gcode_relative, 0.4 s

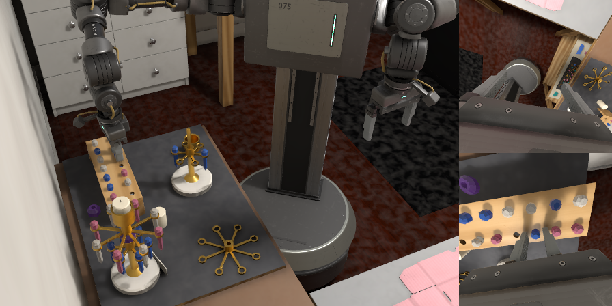R 456 -476 98, 0 0 -100, -74 -67 0, 30. L 419 248 312, 0 0 -100, 67 -74 0, 110. Base. Camera 1465 125 1116, -72 -19 -67, -25 97 0

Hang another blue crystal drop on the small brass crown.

T1 G91 G1 X-0.3 Y-0.2 Z0.4 A0.0 B0.0 C0.0 S11.9
